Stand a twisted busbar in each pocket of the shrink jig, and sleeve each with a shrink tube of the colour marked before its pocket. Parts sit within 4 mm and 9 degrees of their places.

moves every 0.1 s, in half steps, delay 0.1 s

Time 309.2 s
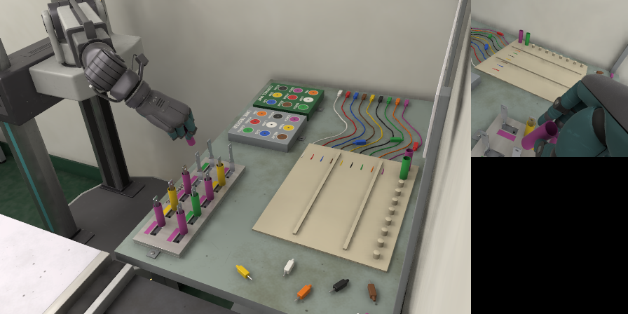C535 R460636472517592535589501455011t515534622i524562623m506558623r493529564l483531557e415592486

R501510498501500498500
R500518500504500495500
R500522500506502495500t502506498r499500499
R501520498505502496500
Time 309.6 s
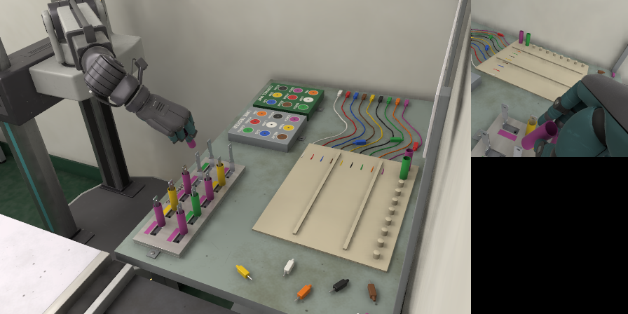C535 R460640472520590538589499455011t516533622i524562623m506557623r492529564l483531557e414596485

R503514500502500497500
R503508500
R500504500
R500502500
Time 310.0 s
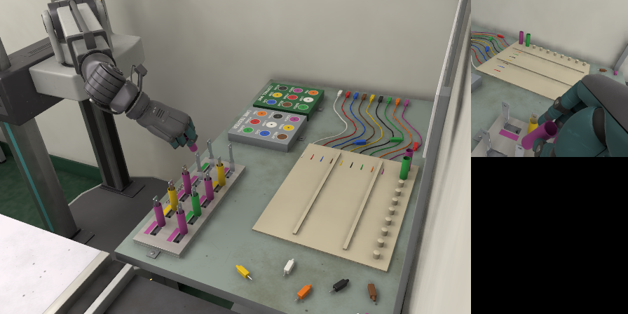C535 R460641472521590538589499455011t516533622i524562623m506557623r492529564l483531557e413598485

hold
Rt499507498
hold
hold
hold
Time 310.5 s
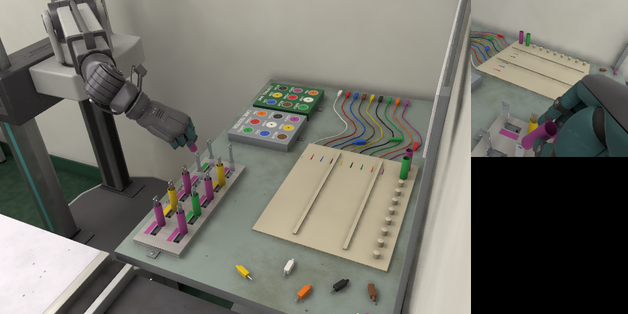C535 R460641472521590538589499455011t516533622i524562623m506557623r492529564l483531557e413598485

R505510504
R506518505499500502500
R506518505
R505514504
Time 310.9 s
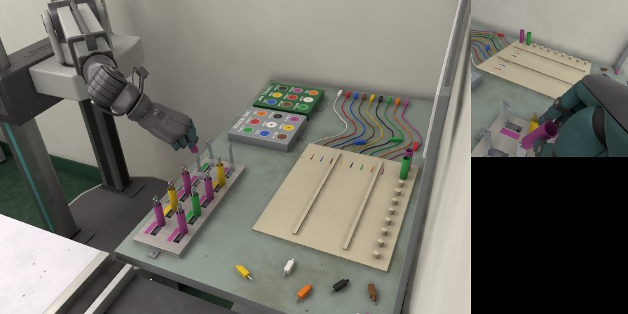C535 R461644473520590538589499455011t516533622i524562623m506557623r492529564l483531557e414600486

R504510505
R504504508
R506500509497500500500
R507500510493500502500
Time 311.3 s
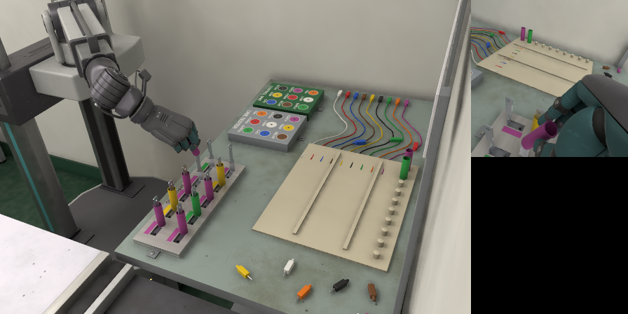C535 R461645474520590538589499455011t516533622i524562623m506557623r492529564l483531557e414601488

R509498514484500508500
R511498518475500514500
R510500517469500514500
R508502513470500513500
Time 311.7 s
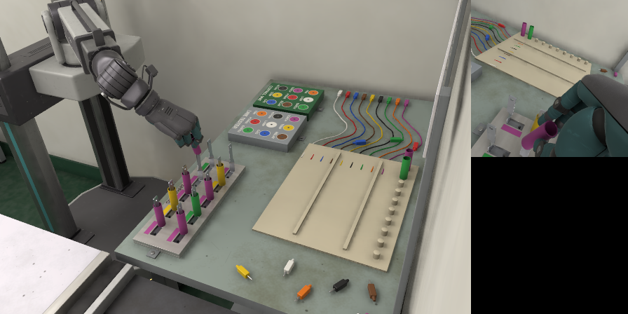C535 R463645477514596524589499455011t516533622i524562623m506557623r492529564l483531557e418598497

R505502506483500510500
R503500502495500504500
R503500500
hold
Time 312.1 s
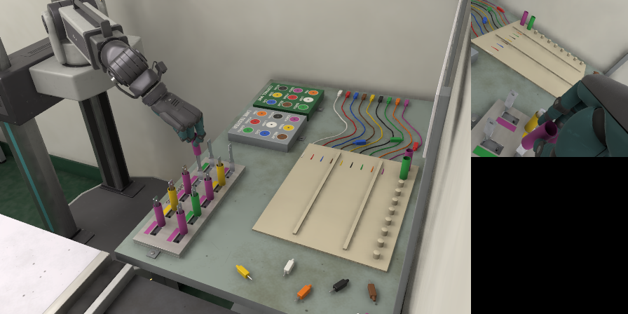C535 R463646478509599513589498455011t516533622i524562623m506557623r492529564l483531557e420597502

hold
hold
R501502498
R503504500
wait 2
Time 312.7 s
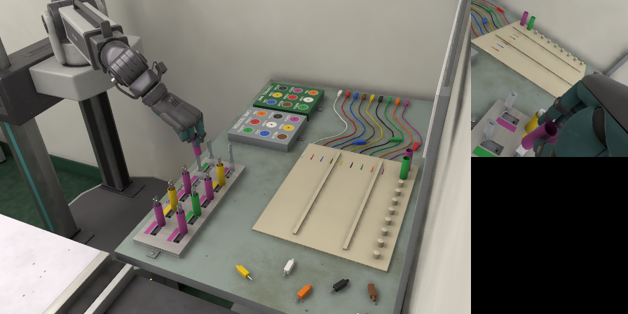C535 R464646478509599513589498455011t516533622i524562623m506557623r492529564l483531557e420598501

hold
R502508501492500504500
R505518504487500508500
R504530505487500508500
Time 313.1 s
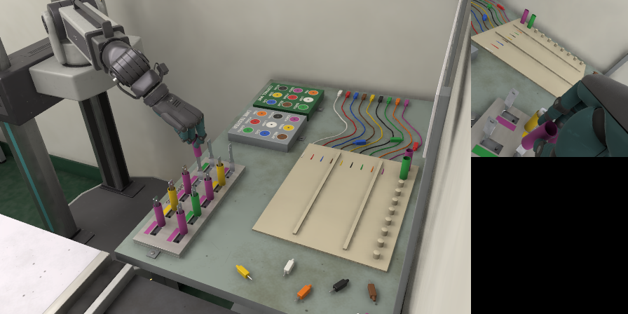C535 R464648478506599509589498455011t516533622i524562623m506557623r492529564l483531557e421599504

R503538502488500506500
R502546501
R501548498497500500500
R501546498
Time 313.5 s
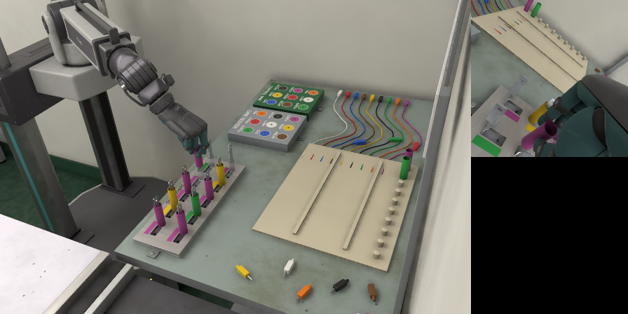C535 R464658479504600503590498456011t516533622i524562623m506557623r492529564l483531557e422606507

R501542498
R500532500
R501520498
R503510500
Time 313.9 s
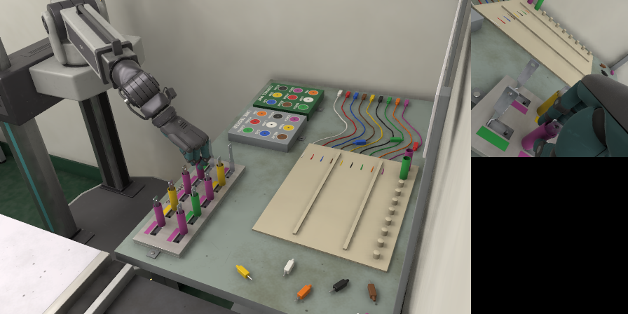C535 R464665478504600503590498455011t516533622i524562623m506557623r492529564l483531557e422612507

hold
hold
hold
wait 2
R500498497
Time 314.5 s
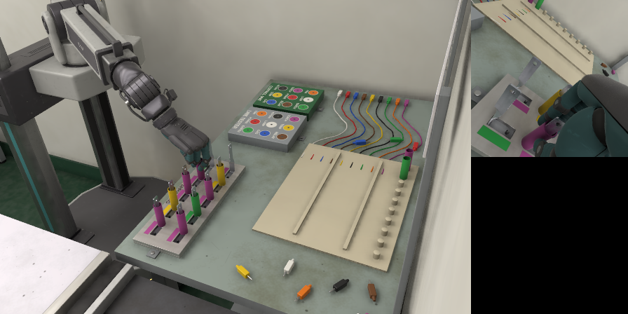C535 R464665479504600503590498455011t516533622i524562623m506557623r492529564l483531557e422612507

hold
hold
hold
R502502501t500503499i500499500m500498499l500500501
Rt500499500i500501500m500499500r500500499l499500500
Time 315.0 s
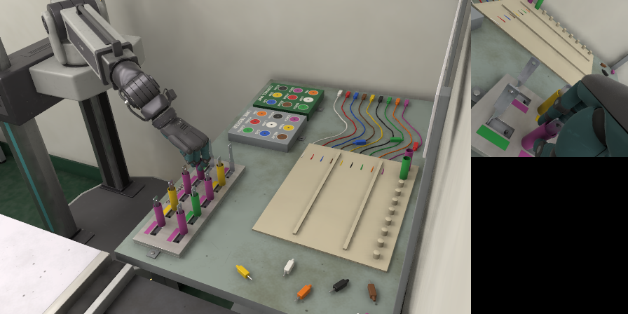C535 R464665478504600503590498455011t516533622i524562623m506557623r492529564l483531557e422612507

Rm500501500r501500500l501500500
R501498498i500501500r501500500l501500500
R501494498t500499500i500501500m500501500r499500500
R501486498i500502500m500502500r499500500
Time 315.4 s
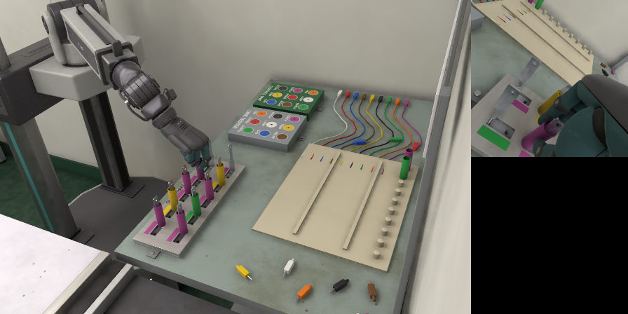C535 R464664478504600503589498455015t516531622i524564623m506559623r492529564l483531557e422612507

R501464498t500495500i500505500m500505500r499500501l500500501
R504444501t500492500i500507500m500511500r500501507l500499505
R523440502m500510500r500501506l500499507
R545448507499500502500t500497500l500500506
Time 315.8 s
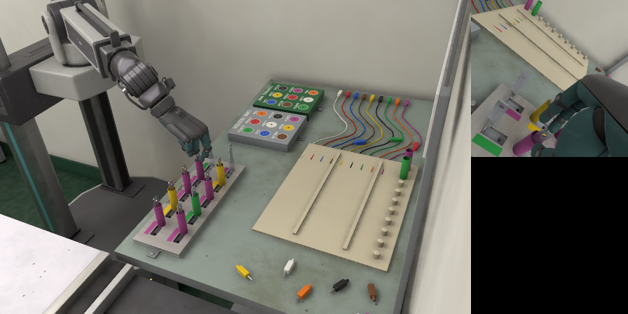C535 R467652479504600502589498455031t515524622i524570623m506570623r492530570l482530562e423603507

R571466509r499501503l500501504
R590484510r499501503
R600496513500502500500r500501503l500501502
R602498514499502502500r500501503l500501502
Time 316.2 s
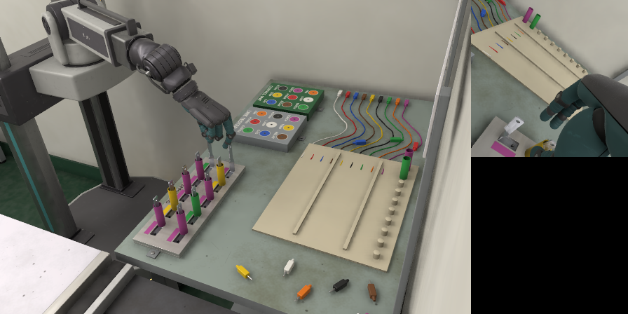C535 R484649481503600502589499455032t515524622i524571623m506571623r491531574l482531565e439599508

R605500514r500501503l500501502
R605500514r500500503l500501505
R603498513
R602498514498500499500
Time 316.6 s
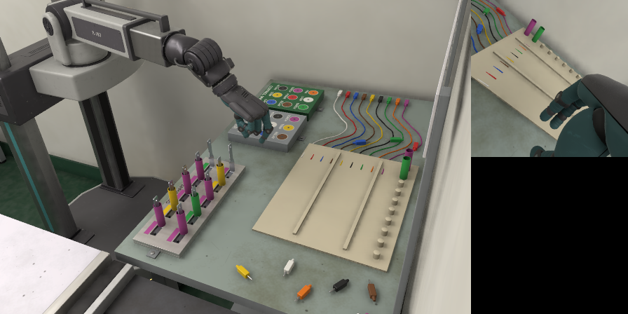C535 R506649485501600502589499455032t515524622i524571623m506571623r492531578l482532569e460599509

R602500514
R602500514500500500500
R603500513
R603502513497500500500
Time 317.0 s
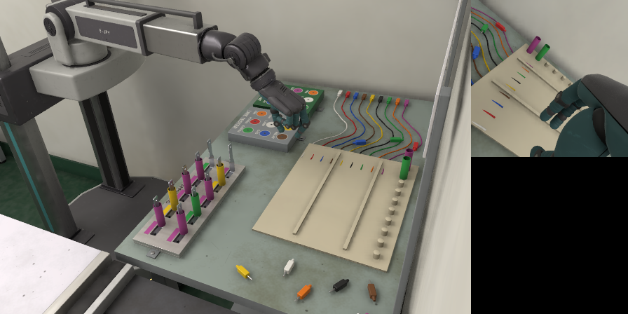C535 R529649488501600501589500455032t515524622i524571623m506571623r492531578l482532570e481598510

R602508514
R602510514
R599514512
R593514513
